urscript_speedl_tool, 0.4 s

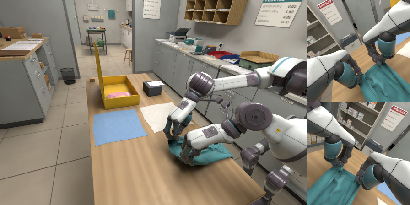R 131 440 456, -2 99 -14, -83 -9 -55, 0, tips 15 61 147, 29 58 151, 5 72 156. L 169 441 361, -11 99 8, 97 9 23, 0, tips 22 -53 151, 29 -69 154, 6 -63 151. Base. Camera 525, 4 52 86, 100 -7 0

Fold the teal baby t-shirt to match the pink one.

speedl(in_tool([-0.005, 0.027, 0.007, 0.04, 0.00, 0.01]), a=5) # right
rq_move(255) # right
set_thumb([0.000, 0.000, 0.000]) # right
set_index([0.000, 0.000, 0.000]) # right
set_middle([0.000, 0.000, 0.000]) # right
speedl(in_tool([-0.007, -0.028, 0.006, -0.03, 0.00, 0.00]), a=5) # left
rq_move(255) # left
set_thumb([0.000, 0.000, 0.000]) # left
set_index([0.000, 0.000, 0.000]) # left
set_middle([0.000, 0.000, 0.000]) # left
set_base([0.000, 0.000, 0.000])
